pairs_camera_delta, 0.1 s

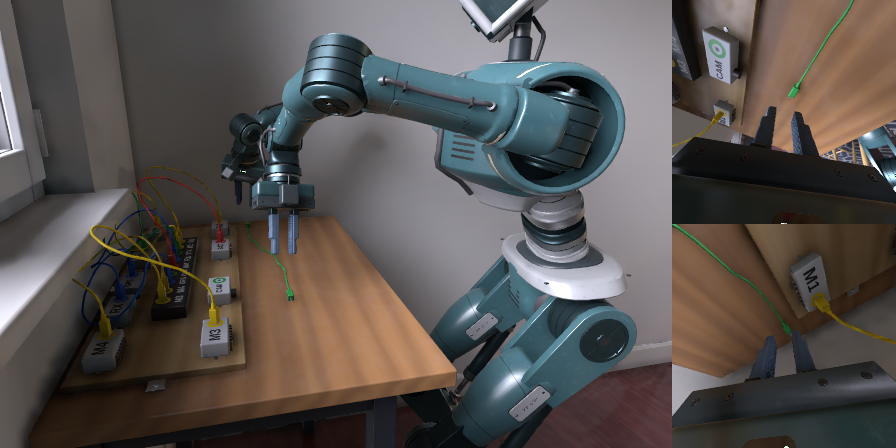R -238 -63 1181, -13 76 64, -99 -16 -1, 23. L -98 45 843, 2 99 -10, 92 3 39, 23. Base. Camera 1155, 0 -95 -30

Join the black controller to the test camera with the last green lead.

R: position x=-6 y=+9 z=+31 rotation rx=+5.0 ry=-3.9 rz=-4.4 | L: position x=+3 y=+12 z=+14 rotation rx=-4.0 ry=+5.5 rz=-2.4 | base forward=+0 left=+0 turn_left=+0.0
